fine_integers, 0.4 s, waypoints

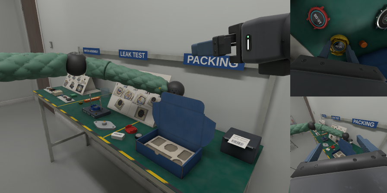R 581 -453 436, 58 81 -10, 81 -56 15, 110. L 888 -155 20, 0 0 -100, -64 -77 0, 46. Base. Camera 255 -556 438, 69 65 -31, 69 -73 1
58094,-45321,43585,-17177,-10504,-16699,11000,88774,-15468,1994,29505,-10741,37,4589,0,0,0

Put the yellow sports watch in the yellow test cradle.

58134,-45289,43581,-17176,-10517,-16707,11000,88774,-15468,1994,29473,-10874,56,7989,0,-58,-1
